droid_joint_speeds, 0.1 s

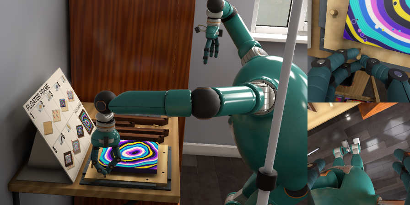R joints 146 83 -69 129 -42 101 5, 281 -177 283, 0 0 -100, -17 -99 0, 113, tips 0 -65 145, 12 64 147, -12 65 146. L joints 105 94 -89 78 -75 81 -151, 518 519 52, 0 0 -100, -92 -39 0, 0, tips 0 8 145, 12 -8 147, -12 -2 145. Torso joints 401. Base. Camera 123 1587 736, 21 -91 -36, -97 -24 5

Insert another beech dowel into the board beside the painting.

[0.01, 0.00, 0.00, 0.00, 0.01, 0.00, 0.01, 0.11, 0.000, 0.000, 0.000, 0.000, 0.000, 0.000, 0.000, 0.000, 0.000, -0.12, 0.27, 0.06, 0.33, 0.05, -0.45, 0.04, 1.00, 0.000, 0.000, 0.000, 0.000, 0.000, 0.000, 0.000, 0.000, 0.000, 0.000, 0.000, 0.000, 0.00]
